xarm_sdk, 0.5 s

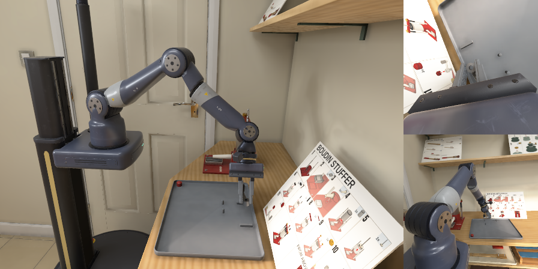R 617 -259 59, 1 -46 -89, -99 14 -8, 21. Base. Camera 506 -1006 546, -5 94 -33, 100 6 2
arm.set_servo_cartesian([616.9, -259.3, 59.0, -174.9, -26.8, -100.5])
arm.set_gripper_position(160)
base.move(0.0, 0.0, 0.0)

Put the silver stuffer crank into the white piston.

arm.set_servo_cartesian([624.6, -172.7, 131.4, -167.4, -7.5, -141.9])
arm.set_gripper_position(0)
base.move(-0.2, 0.0, 0.0)
